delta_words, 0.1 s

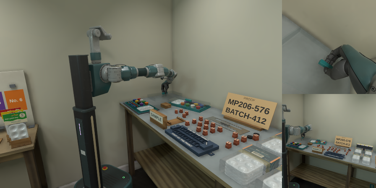R 221 434 1685, 0 100 0, -44 0 90, 9, tips 15 36 124, 23 60 125, 6 59 124, -10 40 61, -21 40 55. Base. Camera 488, -1 25 97, 100 4 0

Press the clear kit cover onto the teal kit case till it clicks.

R left 10 up 33 near 9 close 9t502519492i499491496m500491496r500500497l500500498 B500500500
